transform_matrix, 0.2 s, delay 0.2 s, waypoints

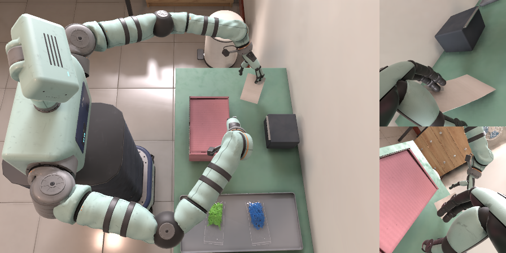R 582 -8 187, 17 3 -99, 3 100 3, 40, tips 13 13 104, 18 65 105, 4 66 105. L 686 286 69, -4 -22 -97, -83 56 -9, 60, tips 13 -3 105, 18 -75 105, 3 -76 105. Camera 421 -373 1152, 1 38 -93, 100 -2 1
right matrix: -0.985 0.025 0.170 0.582 0.030 0.999 0.025 -0.008 -0.170 0.030 -0.985 0.187; gripper: 0.040; thumb: 0.013 0.013 0.104; index: 0.018 0.065 0.105; middle: 0.004 0.066 0.105
left matrix: -0.561 -0.826 -0.041 0.686 -0.801 0.555 -0.223 0.286 0.207 -0.092 -0.974 0.069; gripper: 0.060; thumb: 0.013 -0.003 0.105; index: 0.018 -0.075 0.105; middle: 0.003 -0.076 0.105

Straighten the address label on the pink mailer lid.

right matrix: -0.984 0.034 0.174 0.581 0.039 0.999 0.027 -0.008 -0.173 0.034 -0.984 0.188
left matrix: -0.577 -0.817 0.002 0.667 -0.799 0.564 -0.210 0.306 0.170 -0.122 -0.978 0.049; thumb: 0.013 -0.003 0.104; middle: 0.004 -0.075 0.105
